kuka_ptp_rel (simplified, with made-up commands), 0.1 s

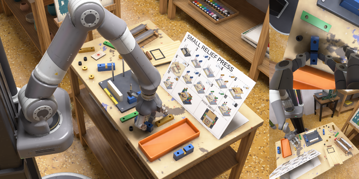R joints -16 28 -8 126 1 31 -50, 482 62 37, 0 0 -100, 75 67 0, 22, tips 0 -24 176, 30 97 176, 0 21 178, -30 104 173. Torso joints 778. Base. Camera 237 -964 1305, 13 69 -71, 98 -18 0

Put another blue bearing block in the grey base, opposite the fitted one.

PTP_REL {A1 0.19, A2 -1.49, A3 0.24, A4 -0.20, A5 -1.52, A6 1.94, A7 -1.84}
GRIP(32.0)
SET_thumb({thumb_x 0.0, thumb_y -4.4, thumb_z 0.0})
SET_index({index_x 0.0, index_y 7.9, index_z -4.5})
SET_middle({middle_x 0.0, middle_y 4.8, middle_z 0.0})
SET_ring({ring_x 0.0, ring_y 6.7, ring_z -5.1})
